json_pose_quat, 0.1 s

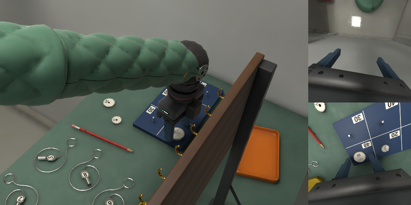R 589 -790 890, 0 0 -100, 100 -1 0, 55. L 641 -23 1133, 0 0 -100, 0 100 0, 110. Camera 125 -1078 1564, 53 42 -73, 65 -76 4
{"right": {"position": [0.589, -0.790, 0.890], "rotation": [0.000, -0.709, -0.705, 0.000], "gripper": 0.055}, "left": {"position": [0.641, -0.023, 1.133], "rotation": [0.001, 0.000, -1.000, -0.001], "gripper": 0.110}}

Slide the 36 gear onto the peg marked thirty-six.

{"right": {"position": [0.589, -0.791, 0.878], "rotation": [-0.001, -0.709, -0.705, 0.000]}}
